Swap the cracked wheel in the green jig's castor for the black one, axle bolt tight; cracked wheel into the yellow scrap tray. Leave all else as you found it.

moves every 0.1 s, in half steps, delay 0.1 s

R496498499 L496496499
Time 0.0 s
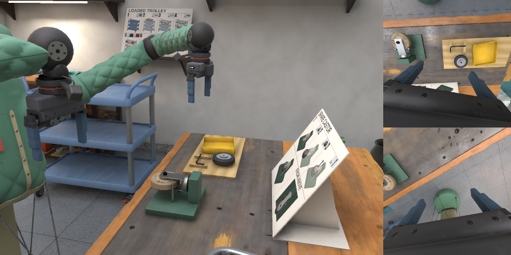C518 R427572421500600500451500413110e326534347 L507569538500600500549500587110e452533651

hold
L498498498498500498500
L501500494
L503502490497500495500
L504504486493502493500
L507506483491502493500
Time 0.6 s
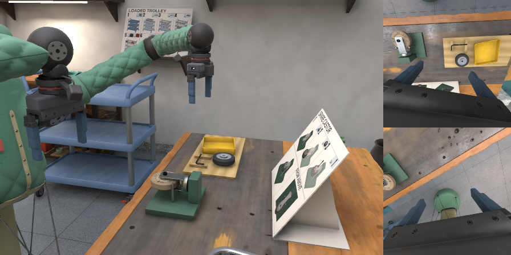C518 R427572421500600500451500413110e326534347 L508570536503600497550501587110e452534651

L509506479489502490500
L512508475488502488500
L512508474486502488500
L512506472484502485500
L515506468480504483500
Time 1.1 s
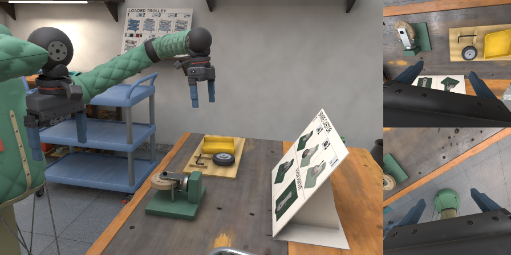C518 R427572421500600500451500413110e326534347 L512573530513598485551506586110e453537652

L516504462478504483500
L516502460477504480500
L515498458477506478500
L515494456473508478500
L515490454471508475500
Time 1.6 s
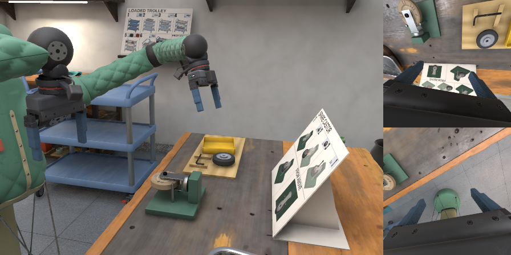C518 R427572421500600500451500413110e326534347 L516574519529589465557514581110e454543655

L513486453470510473500
L511476453470512471500
L511468455471514467500
L511460457470516461500
L510448461471520453500
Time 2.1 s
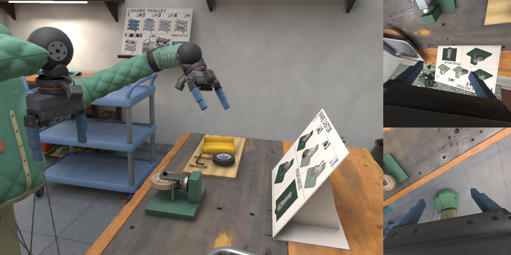C518 R427572421500600500451500413110e326534347 L521568508545566440570516569110e454550658

L509440465476522446500
L506432471481522440500
L502432476486522435500
L495428481492524432500e499514506
L488432484496524431500e499510504
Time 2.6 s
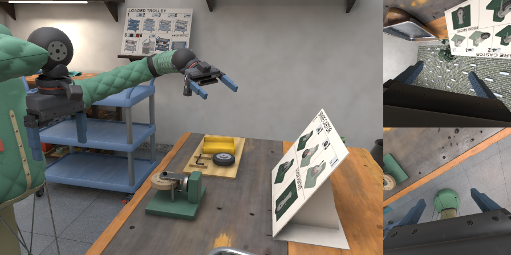C518 R427572421500600500451500413110e326534347 L522552500555528422583483553110e453556662

L478434485499524429500e499508504
L468440487501524429500e499510504
L455446487503524430500e500510502
L446454486505526428500e499510504
L435462486507526426500e499508504
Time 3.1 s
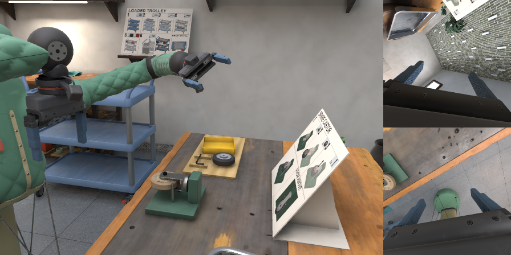C518 R427572421500600500451500413110e326534347 L513538497544497410565432534110e451558665

L431472489509526429500e499510504
L425484491511528427500
L420498494513530425500
L420512496515528429500e499510504
L421526500519528430500e502516502
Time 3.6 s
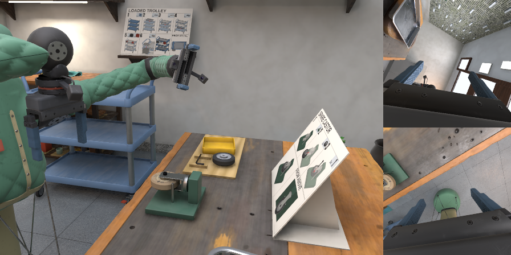C518 R427572421500600500451500413110e326534347 L494536494514488402514402514110e448560668

L423540502521528428500
L430550508523528431500
L436560510524528433500e502512500
L443568516526528433500e502512500
L452578521530526436500e499510504
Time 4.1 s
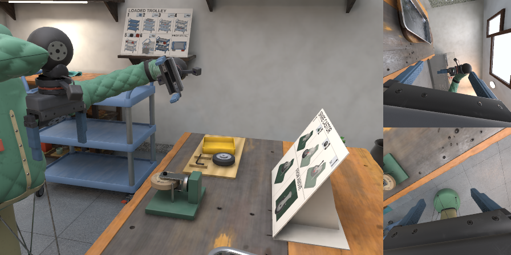C518 R427572421500600500451500413110e326534347 L477551497487509401454411498110e447564670

L464580525530526438500
L475582529531524440500
L485584534533522440500
L494582540535522443500
L504578543534520447500
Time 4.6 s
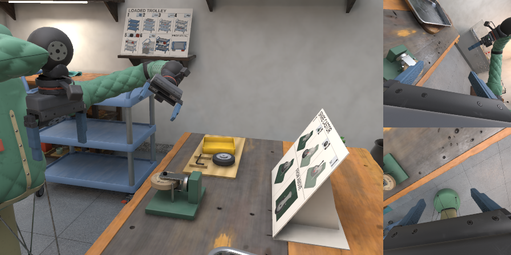C518 R427572421500600500451500413110e326534347 L472573505482546413413451492110e445566673

L513574547534518451500
L520570552536516451500e502510498
L526560553535514455500
L532554553535512457500
L534548554535510459500
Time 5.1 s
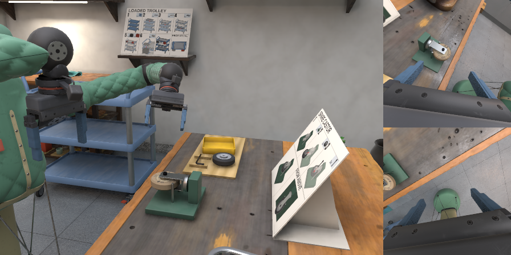C518 R427572421500600500451500413110e326534347 L479591519497574433400494497110e443569675

L536540554534508461500
L536532554534506463500
L539526552533506467500
L537520550531504470500
L535514548529502472500
